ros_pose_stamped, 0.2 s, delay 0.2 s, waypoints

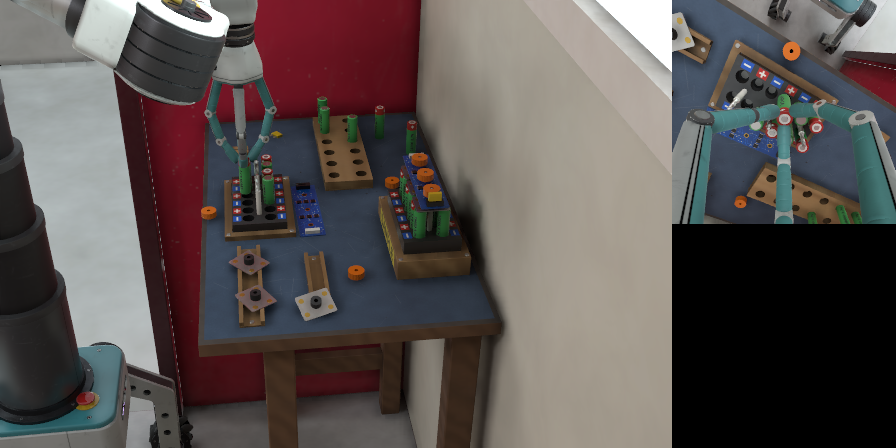R 414 -22 96, 0 0 -100, 2 100 0, 13, tips 0 -12 199, 11 7 199, -13 7 199. Camera 410 -1320 804, 10 83 -55, 99 -12 -1
pose: {position: {x: 0.4140, y: -0.0217, z: 0.0964}, orientation: {x: -0.009, y: -1.000, z: -0.001, w: 0.002}}
gripper: {position: 0.0134}
thumb: {thumb_x: 0.0000, thumb_y: -0.0118, thumb_z: 0.1987}
index: {index_x: 0.0111, index_y: 0.0066, index_z: 0.1993}
middle: {middle_x: -0.0126, middle_y: 0.0073, middle_z: 0.1992}

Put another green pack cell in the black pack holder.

pose: {position: {x: 0.4160, y: -0.0198, z: 0.0955}, orientation: {x: -0.009, y: -1.000, z: -0.002, w: 0.002}}
gripper: {position: 0.0005}
thumb: {thumb_x: 0.0000, thumb_y: -0.0055, thumb_z: 0.1967}
index: {index_x: 0.0006, index_y: 0.0008, index_z: 0.1954}
middle: {middle_x: -0.0006, middle_y: 0.0023, middle_z: 0.1952}
